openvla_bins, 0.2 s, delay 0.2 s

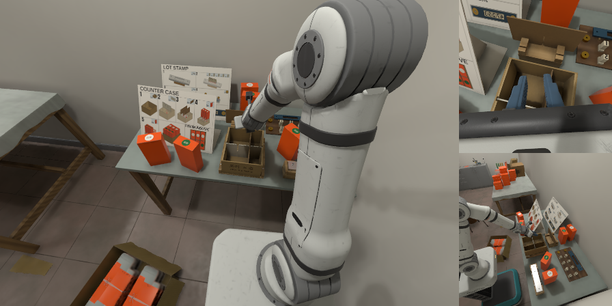R 71 -133 786, -5 -8 100, 98 -17 3, 24. Base. Camera 750, 0 -62 -78

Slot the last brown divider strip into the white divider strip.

124 106 129 121 112 107 57 128 128 128
